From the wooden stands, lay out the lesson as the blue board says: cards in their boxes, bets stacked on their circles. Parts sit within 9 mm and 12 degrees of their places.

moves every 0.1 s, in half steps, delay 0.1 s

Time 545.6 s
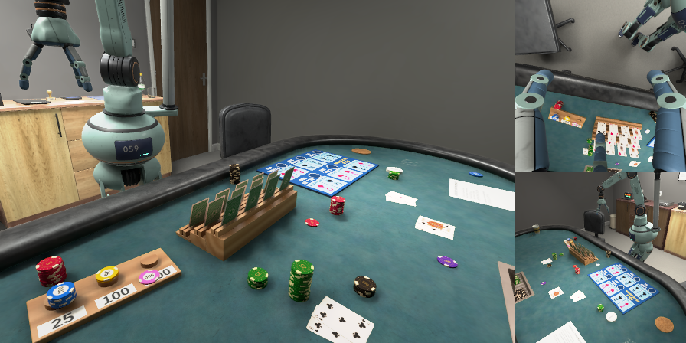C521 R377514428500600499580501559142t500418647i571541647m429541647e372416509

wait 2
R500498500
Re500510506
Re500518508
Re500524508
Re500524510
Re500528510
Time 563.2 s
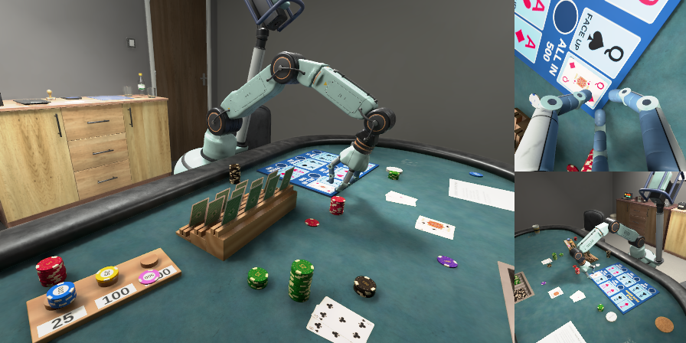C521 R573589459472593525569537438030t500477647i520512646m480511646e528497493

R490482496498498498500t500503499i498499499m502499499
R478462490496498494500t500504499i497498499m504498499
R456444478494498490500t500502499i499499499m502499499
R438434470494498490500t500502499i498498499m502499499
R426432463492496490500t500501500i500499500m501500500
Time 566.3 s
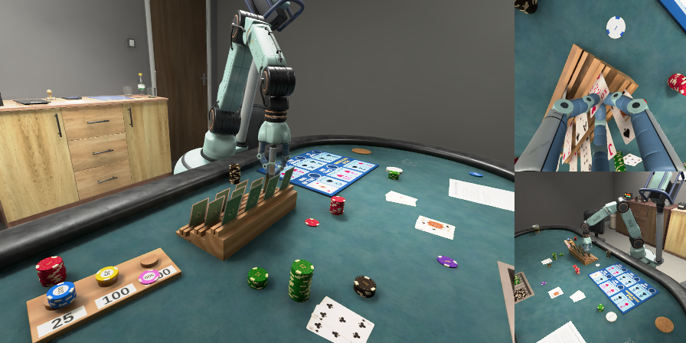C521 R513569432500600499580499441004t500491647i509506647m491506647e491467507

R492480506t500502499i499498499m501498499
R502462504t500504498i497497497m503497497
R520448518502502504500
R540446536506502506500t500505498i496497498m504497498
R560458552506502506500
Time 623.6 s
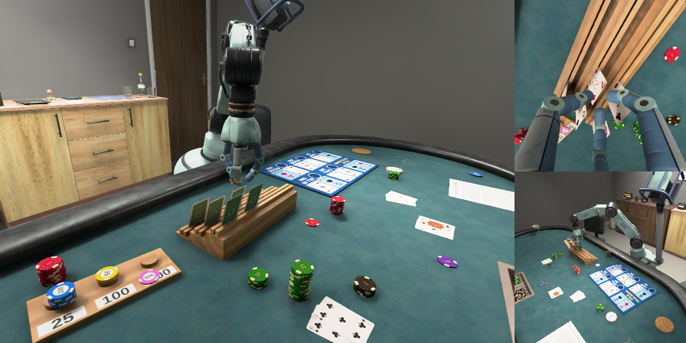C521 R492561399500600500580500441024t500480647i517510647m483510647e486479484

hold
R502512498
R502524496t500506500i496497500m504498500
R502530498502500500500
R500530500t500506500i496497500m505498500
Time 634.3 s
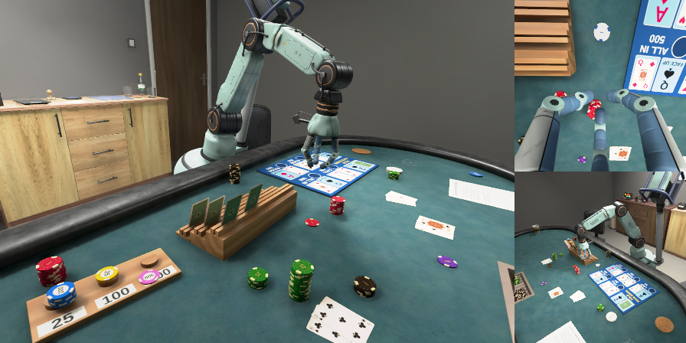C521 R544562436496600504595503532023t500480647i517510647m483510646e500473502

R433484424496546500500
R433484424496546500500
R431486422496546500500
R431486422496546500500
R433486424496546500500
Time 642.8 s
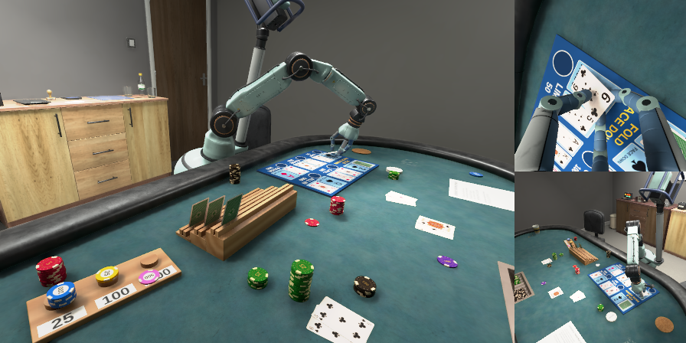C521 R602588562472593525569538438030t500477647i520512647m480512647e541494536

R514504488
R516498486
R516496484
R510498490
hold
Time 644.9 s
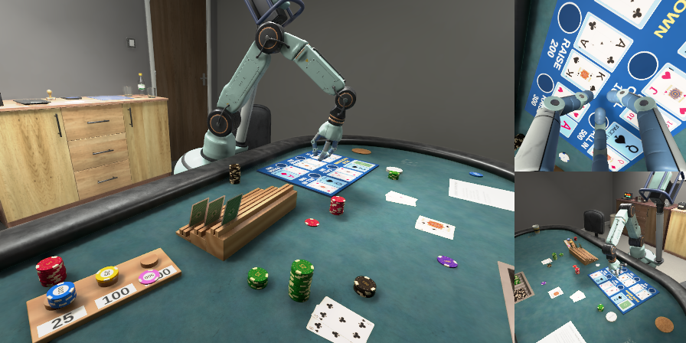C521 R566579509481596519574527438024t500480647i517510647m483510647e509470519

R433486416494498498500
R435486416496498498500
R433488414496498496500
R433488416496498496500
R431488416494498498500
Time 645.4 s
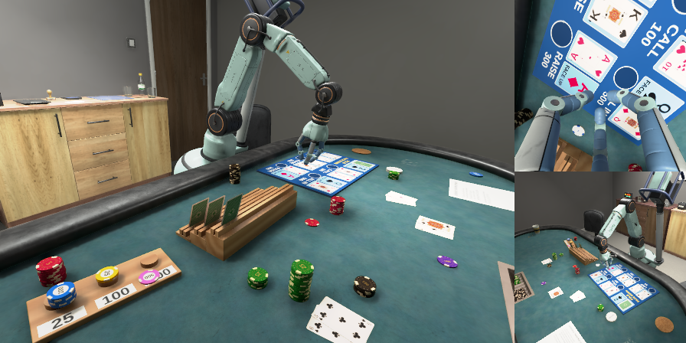C521 R547576486485598515576521438024t500480647i517510647m483510647e497466518

R433488416494498498500
R433488414496498496500
R435490414496498496500
R435490414494500496500
R435490416494500498500
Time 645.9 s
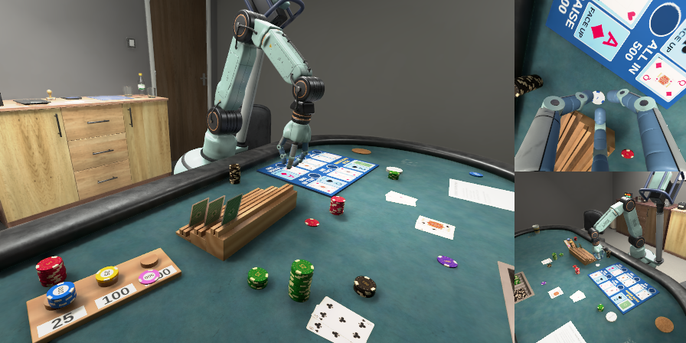C521 R528573463489599511577516438024t500480647i517510647m483510647e492465516

R433488414496498498500
R433490414496498496500
R433490412494498496500
R433490412494498496500
R433490412494498498500
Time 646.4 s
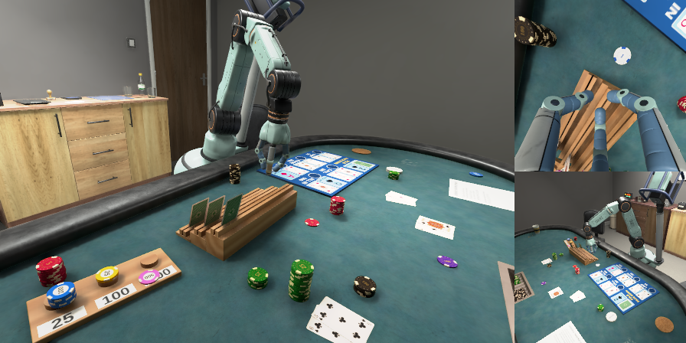C521 R509570439493599508579511439024t500480647i517510647m483510647e490467508

R433492414496498498500
R431492412496498496500
R433492414494500496500
R433492414494500496500
R433494414496498496500
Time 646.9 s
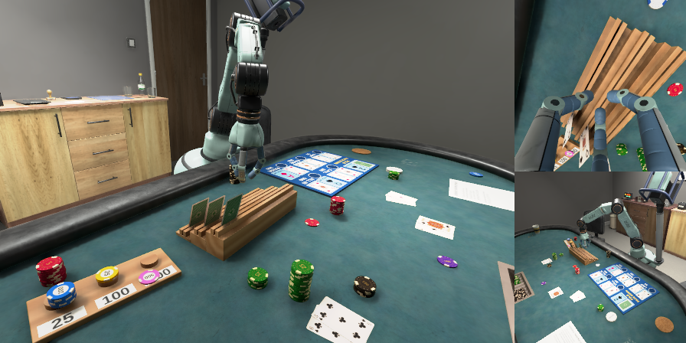C521 R490567416496600504580505440024t500480647i517510647m483510647e486472494

R433496414496498498500
R433496416494498498500
R435496420494498496500
R448502438
R466506458496500498500
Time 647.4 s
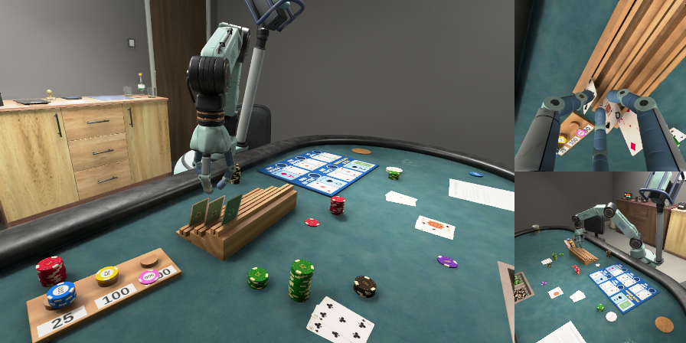C521 R473566395500600501581501441024t500480647i517510647m483510647e480481480

R484504478
R496500494
hold
R500500500
hold
hold
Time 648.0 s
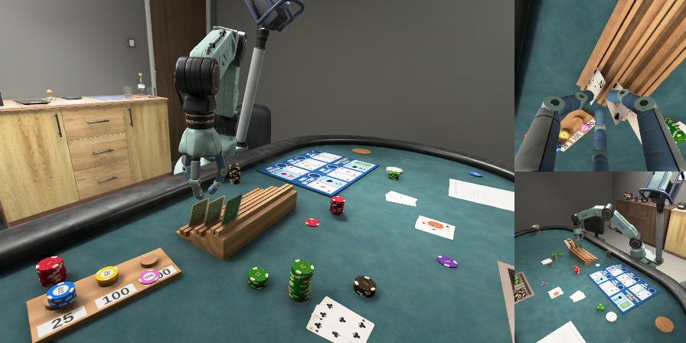C521 R470567391500600500581500441024t500480647i517510647m483510647e477484476

R500512498
R498524496t500506500i495497500m505497500
R498532498
R498532500t500506500m505497500
R498522502t500506500i495497500m505497500
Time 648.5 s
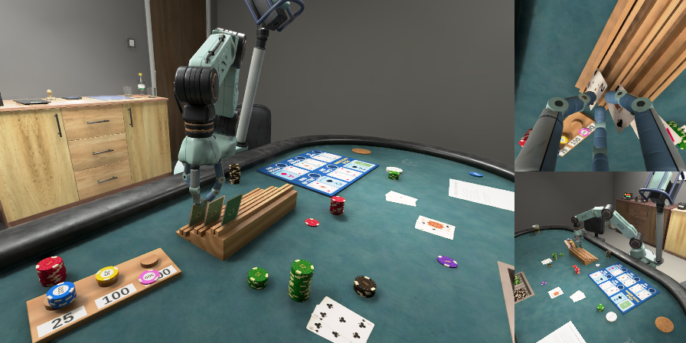C521 R470573391500600500581500441014t500486647i513508647m487508647e477486474

R494512504t500506500i495497500m505497500
R490504508t500506500i495497500m505497500
R488500510t500506499i495497499m506497499
R488498510t500501499i495497499m506496499
R488494508t500503498i497498498m503497498
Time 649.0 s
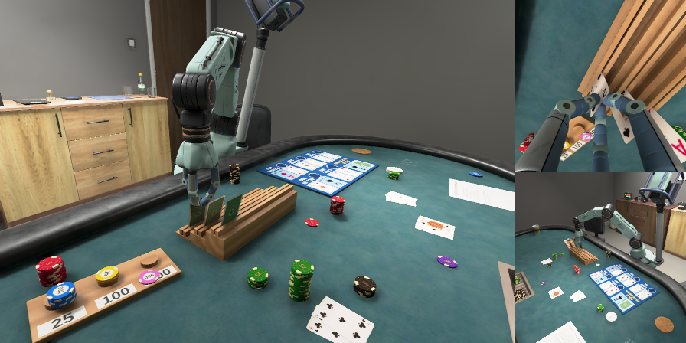C521 R467574392500600500581500441002t500492647i508505647m492505648e477485475

R494478504t500504497i497497497m503497497
R500460504502496502500t500506498
R518442518502482502500t500504498
R538432534502466502500
R556442552504458502500
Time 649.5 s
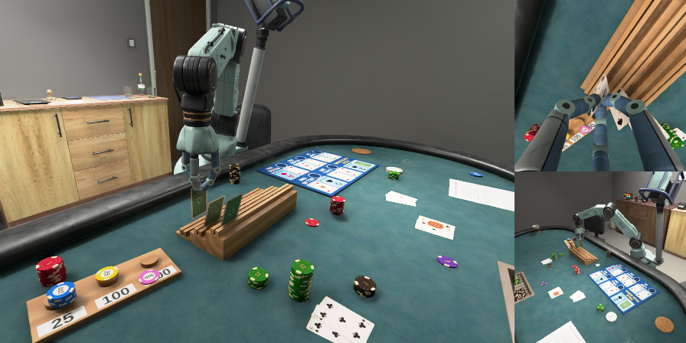C521 R470562397499600501588501452001t500492647i507505646m493505646e479479481

R568460564504456502500
R575470573506454502500
R575478575506454502500
R577486575506454502500m502497499
R577490575506454502500
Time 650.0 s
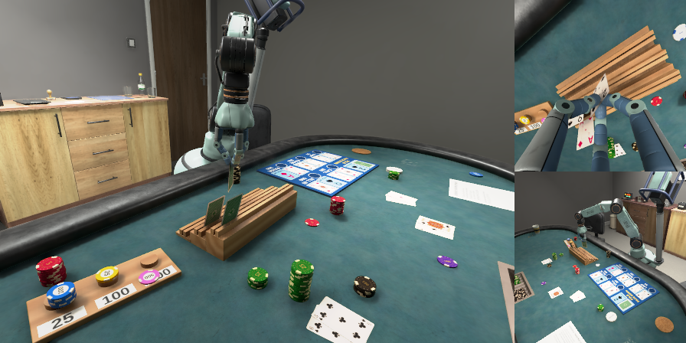C521 R490554416495600503600505494001t500492647i507505646m493505646e486470498

R577494575506454500500
R577496575506454500500
R577498573508456500500
R579500575508454500500
R577502575508454498500
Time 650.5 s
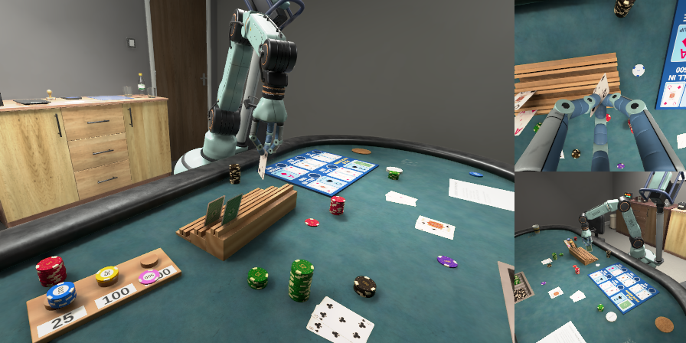C521 R512553437492599506593506537001t500492647i507505646m493505647e489465512

R577502575508454498500
R577504575508454498500
R577504575510456498500
R579506575510456498500
R577508573508456498500
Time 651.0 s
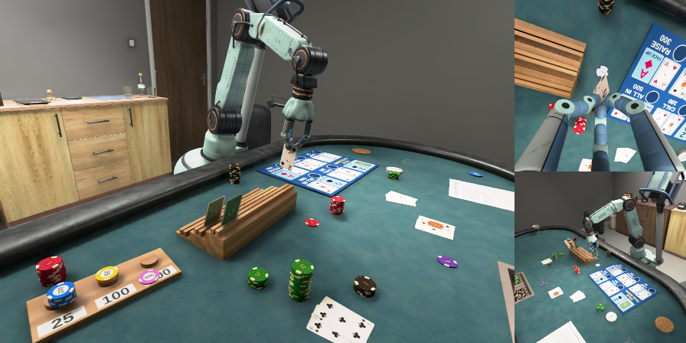C521 R534554457489599509568501573001t500492647i507505646m493505647e491464517

R577508575510454498500i497496499m501496499
R579508575510454498500
R579510573510456496500
R577512573510456496500
R577512575512454496500
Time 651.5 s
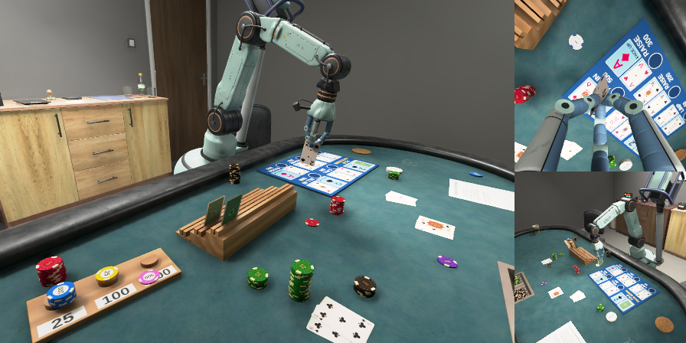C521 R555557478486598511532494595001t500491647i507504647m493504647e497466518

R579514575512454496500
R579514575512456496500
R577514573512456496500
R577516573512456494500
R579518575512456494500
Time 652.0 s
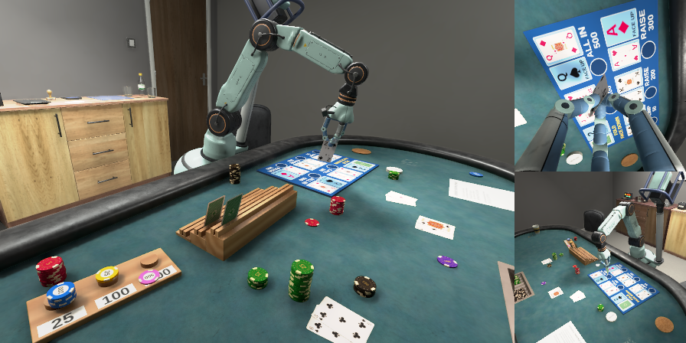C521 R577561498482597515489483598001t500491647i507504647m493504647e510472518

R577518573512456494500
R577518573512456494500
R577520573512456494500
R577522573514458494500
R575526571514458494500
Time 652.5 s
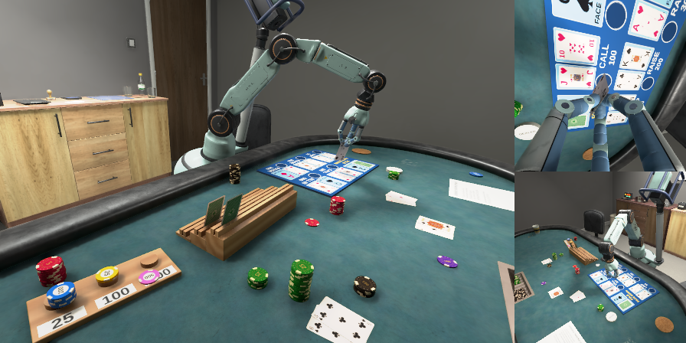C521 R598566518480596518449474582001t500491647i507504647m493504647e528483521

R570528566512460494500
R554528550510468496500
R536524532508478496500
R516514516504488496500
hold
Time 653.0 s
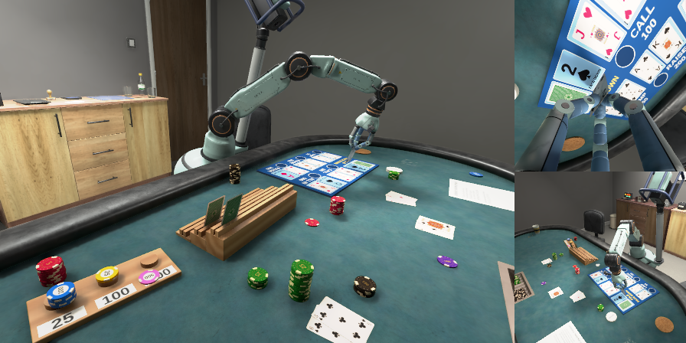C521 R611573530478596519428471563001t500491647i507504647m493504647e540494526

hold
hold
hold
R498504498500502500500
R494508498t500503499i498498498m501498499
R496508498t500501500i499499500m500499500
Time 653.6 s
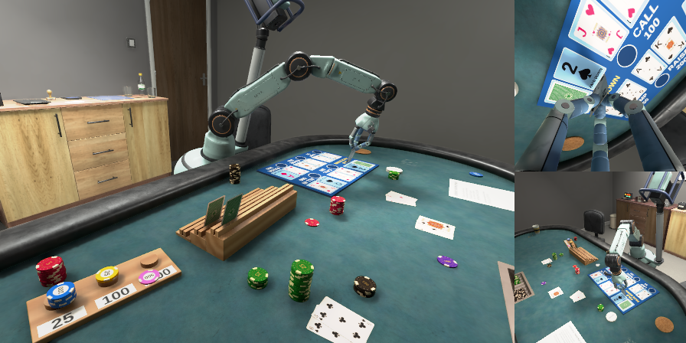C521 R610573530478596519429471564001t500491647i507504647m493504647e539494525

R498506500t500499500i501501500m499501500
R500504500t500497500i503502500m497502500
R502504498t500495500i505502500m495503500
R506508494t500484499i515508500m486508500
R512514488t500481499i517509500m483509499
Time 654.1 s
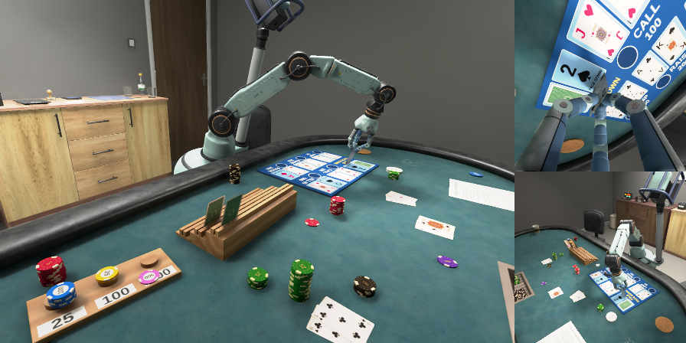C521 R610575530478596519429471564009t500487647i510506647m489506647e540495525

R516520486t500486500
R518524484t500493500m492504500
R518526486
R516530486
R514534488
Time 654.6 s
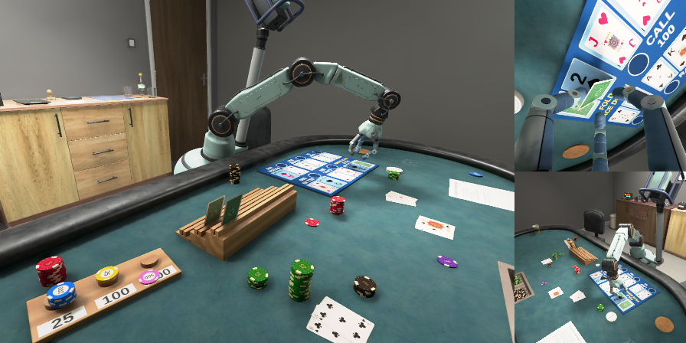C521 R615581526478596520429471564043t500470647i526515647m474514647e545502523

R512532490
R508528492
R508520492
R510512490
R512504488
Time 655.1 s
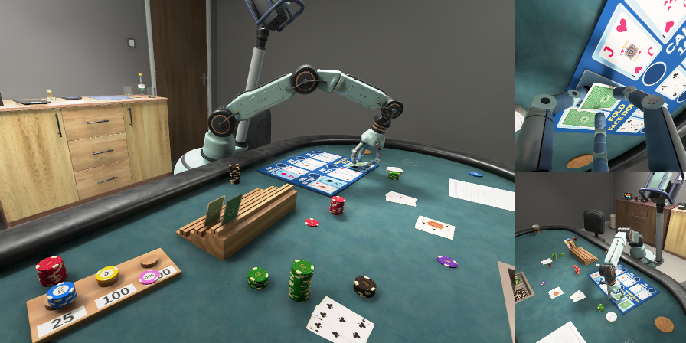C521 R618588523478596520429471564044t500470647i526515647m474515647e548507522

R516498486
R518496486
R512498490
hold
hold
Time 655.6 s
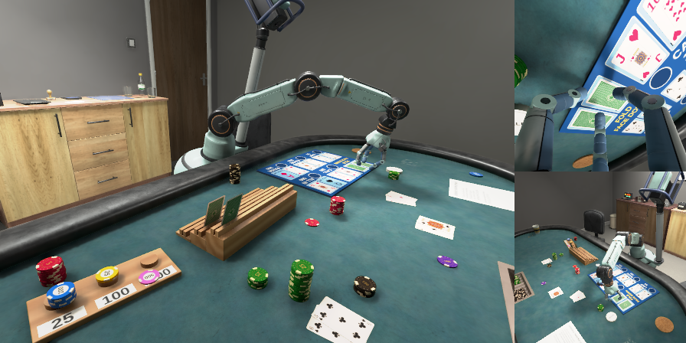C521 R621588520478596519429471564044t500470647i526515647m474515647e550512521

hold
R484492486498510502500t500510500i496498500m505498500
R468482470494520504500
R448476450492532504500t500505500i496498500m505498500
R434476438488540504500t500503500i496497500m505497500
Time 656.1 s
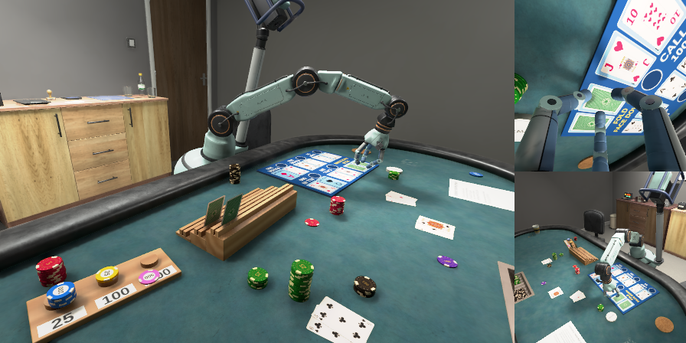C521 R614585514479596519440472575033t500478647i522513647m478513647e545504518

R427474427486544506500i496497500m505497500
R425474425488544506500t500501500i498499500m501499500
R423476425488546506500t500504498i496498498m504498498
R425478427488546506500t500501500i498499500m501499500
R425478427488544506500
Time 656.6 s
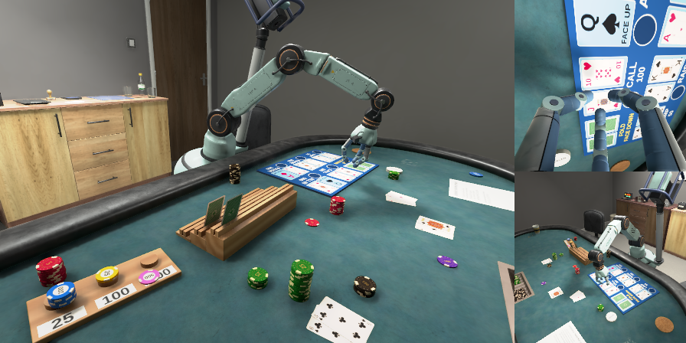C521 R594578494483597516478480595023t500481646i518510646m483510646e528486512

R425478425488546504500
R427478427488546504500
R425478425488546506500
R425480425490544506500
R427480427490544504500
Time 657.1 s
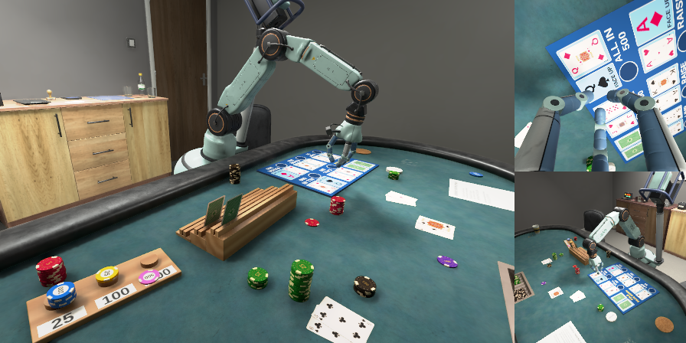C521 R575573476485598514517489598024t500480647i518510647m483510647e516478509

R425480425490546504500
R425480425490546504500
R425482425490546504500
R425482425490546502500
R425482425490546502500
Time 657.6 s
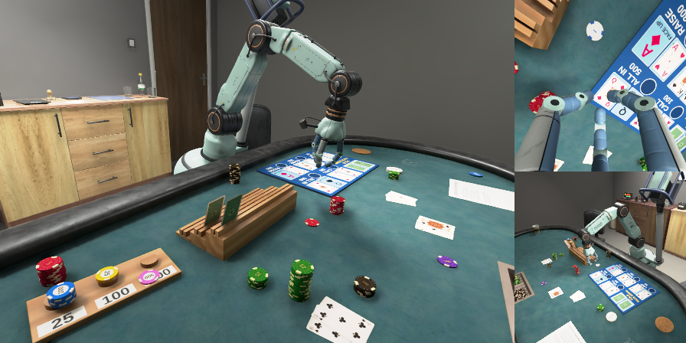C521 R552567453489599511561498579024t500480647i517510647m483510647e504473506

R425484427492546502500
R425484425492546502500
R427484425492546502500
R427484425492546502500
R427486427492546502500
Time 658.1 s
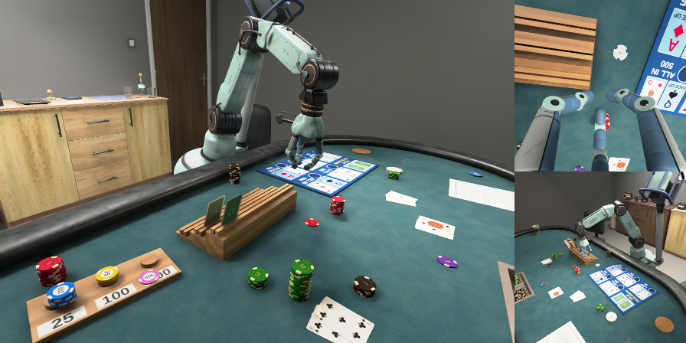C521 R531562432493599508590503544024t500480647i517510647m483510647e497472501

R427486427492546502500
R425486425494546502500
R425488425494546500500
R425490425494546500500
R423490423494548500500
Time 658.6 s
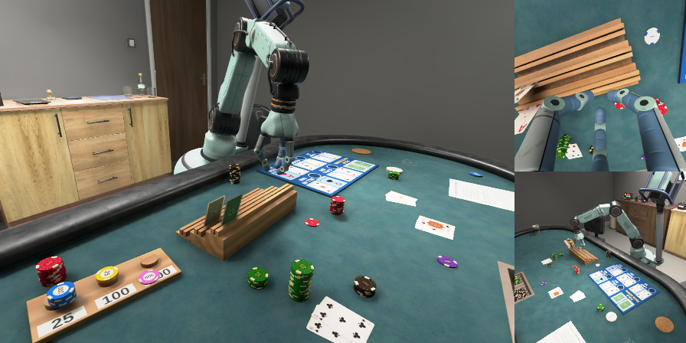C521 R512559414495600505600504506024t500480647i517510647m483510647e493475494

R425492423494546500500
R425494425494546500500
R425496425494546498500
R425502423494546498500
R431510430496544498500
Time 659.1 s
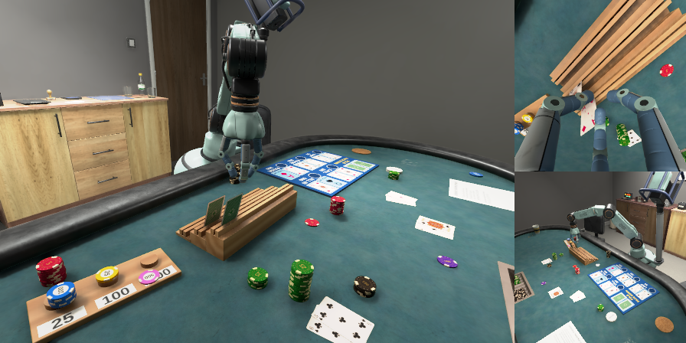C521 R489557391499600502591502458024t500480647i517510647m483510647e484485477

R446518448496536498500
R464522466496524500500
R486514486498512500500
R496506496
hold
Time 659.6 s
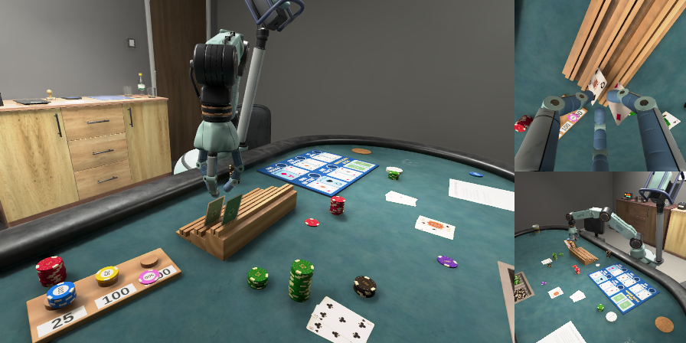C521 R480561383500600501580500440024t500480647i517510647m483510647e480491470

hold
hold
R502512498
R504524498498498500500t500505500i496498500m505497500
R502532498
R500532500t500506500i495497500m505497500
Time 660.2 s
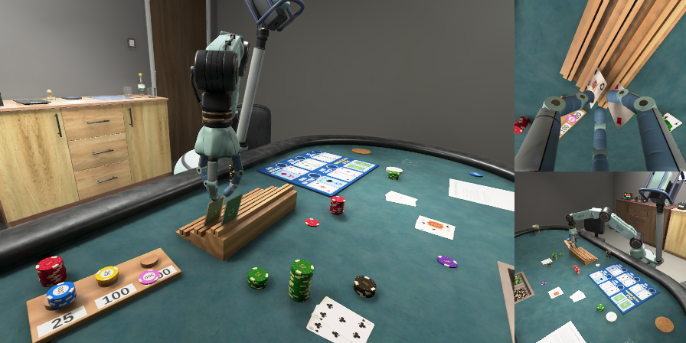C521 R481566383500600500581500441017t500484647i515509647m486508647e480491470

R496524502t500506500i495497500m505497500
R494512504t500505500i495497500m505497500
R490504506t500506500i495497500m505497500
R488500510t500506500i495497500m506497500
R488498510t500502500i495497500m506497500
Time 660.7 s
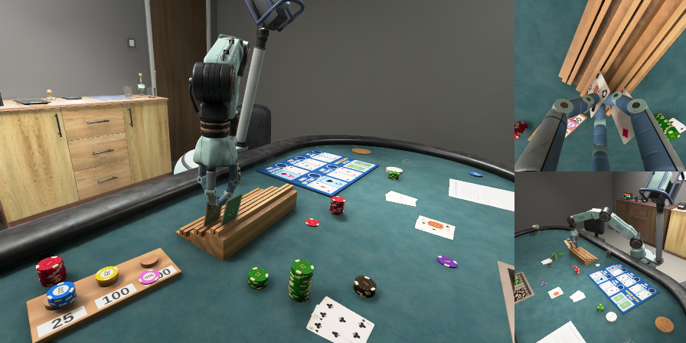C521 R479569384500600499581500441004t500491647i509505647m491505647e480491470

R488496508t500500499i495497499m501499499
R494480504t500505497i496497497m504496496
R502462506
R522450524502500502500t500506498i497498497m505497497
R542448546504502504500
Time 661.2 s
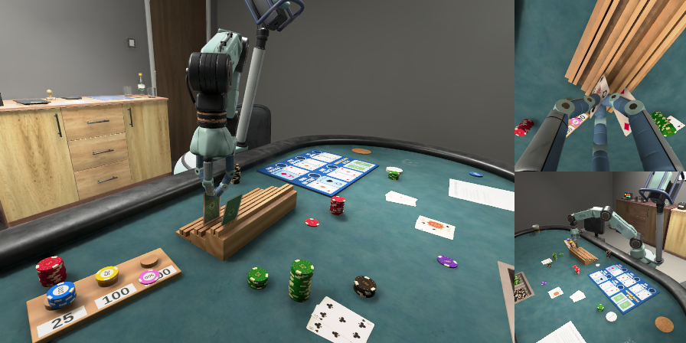C521 R479562387500600500581500441000t500492647i507505647m493505647e480486474

R558462562506502506500
R567474572506502506500m504496498
R571482577504502504500
R571486577504502504500
R571490577506502504500
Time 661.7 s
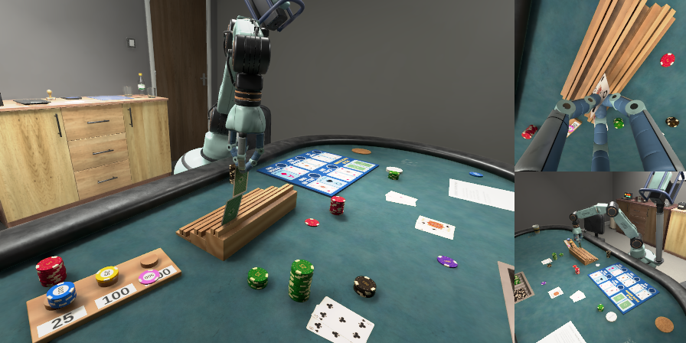C521 R497554407495600503579506439000t500492647i507505647m494505647e488476490

R573494579506502506500
R571496577506502506500
R571498577506502504500
R571500577504502504500
R571502577504502504500
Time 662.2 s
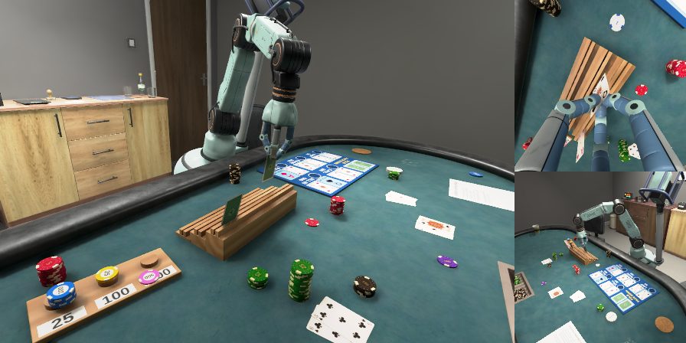C521 R517553428490599507578513438000t500492647i507505647m494505647e493470502

R571504579506502504500
R571506577506502504500
R571510577506502504500
R571510577506502504500
R571512577506502504500
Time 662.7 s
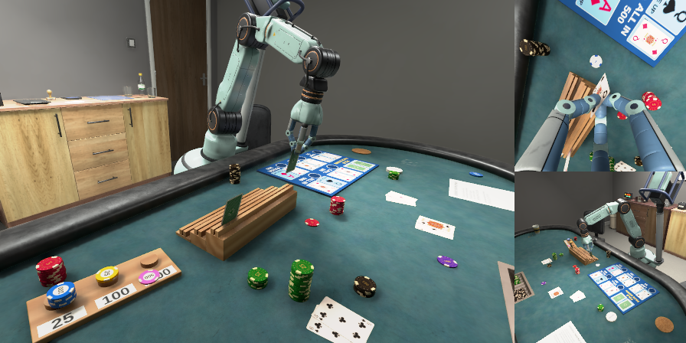C521 R537556450485598512576519438000t500492647i507505647m494505647e497468509

R569516574504502504500
R571520577504502504500
R571522575504502504500
R569528572506502504500
R567534572506502504500
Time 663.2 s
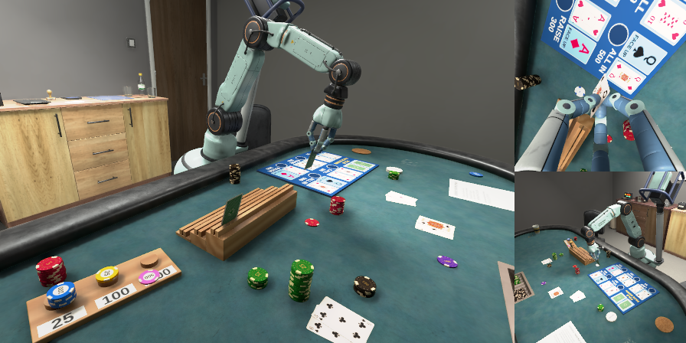C521 R557561471480597515574525437000t500492647i507505647m494505647e504471511

R566542568504502502500
R560548562504502502500
R544546546504502502500
R526536526504502502500
R512520512
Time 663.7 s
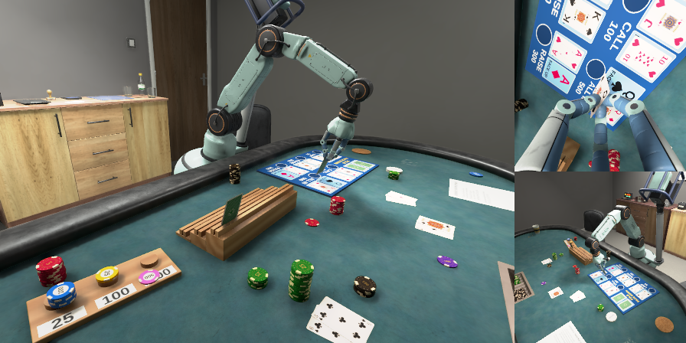C521 R570572484478596518572529437000t500492647i507505647m494505647e513476511

hold
hold
hold
hold
R502502496
R504506494t500503499i497497499m503496498
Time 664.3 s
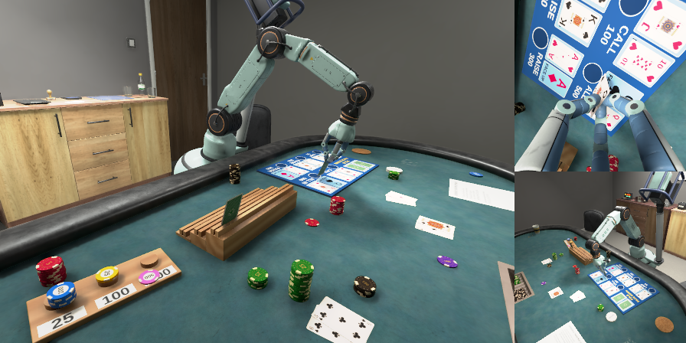C521 R571574485478596519572529437000t500492647i507505647m494505647e515477510

R504508496t500501499i499499499m501499499
R502506498t500499500i501501500m499501500
R500504500t500497500i503502500m497502500
R502502498t500495500i505503500m495502500
R508506492502500502500t500484499i513507500m486507499
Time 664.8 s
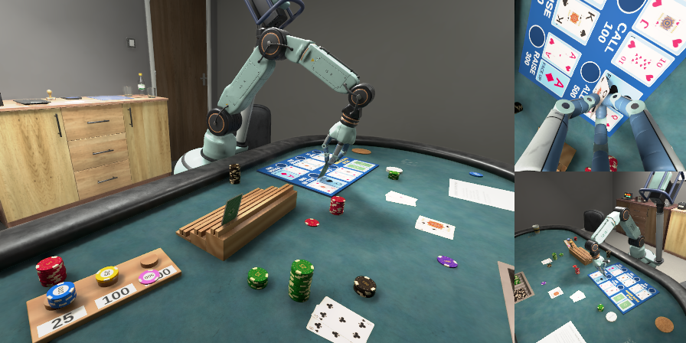C521 R571575484478596519572529437003t500491647i508506647m492506647e516478510

R514512486504500504500t500487500i510505500m488506500
R520520482506500506500i508503500m492504500
R522524480506500508500t500498500
R524528480504500506500
R522532482502500504500
